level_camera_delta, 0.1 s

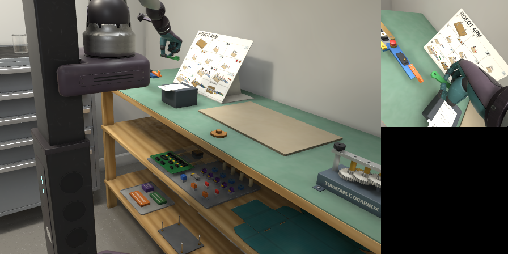R -88 277 1565, -3 100 3, 57 -1 82, 3, tips 19 34 106, 18 57 108, 7 45 62, -10 43 56, -22 42 51. Base. Camera 1301, 1 36 93, 100 -4 0

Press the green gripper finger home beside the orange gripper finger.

R471497529501525499497t501505498i501493496m500499501r500500500l501499501 B500500500
